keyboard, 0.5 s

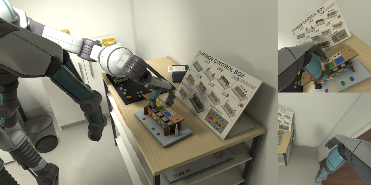R -145 195 241, 0 100 0, 99 0 -14, 119, tips 21 -14 152, 30 130 154, 6 130 155. L 66 606 813, -1 100 0, -87 0 -49, 52, tips 21 -22 153, 33 -94 154, 9 -94 154. Base. Camera 729, -4 54 84, 100 7 0

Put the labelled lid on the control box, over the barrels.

L> f12 s1 i1 q1 x15 thumb 0 -1 0
